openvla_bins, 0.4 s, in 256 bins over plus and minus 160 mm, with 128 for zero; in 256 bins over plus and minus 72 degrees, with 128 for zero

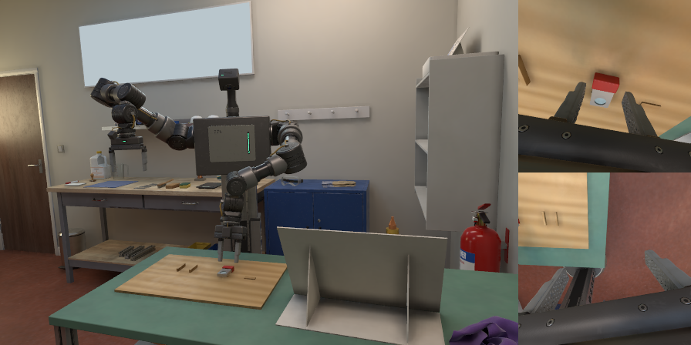R -502 -16 1485, 4 99 14, -100 3 5, 110. L -113 319 1414, -7 98 -19, 95 1 -31, 53. Base. Camera 557, -4 -99 -14

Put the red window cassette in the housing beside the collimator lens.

128 128 128 128 128 128 255 129 137 129 128 128 128 123 128 128 128
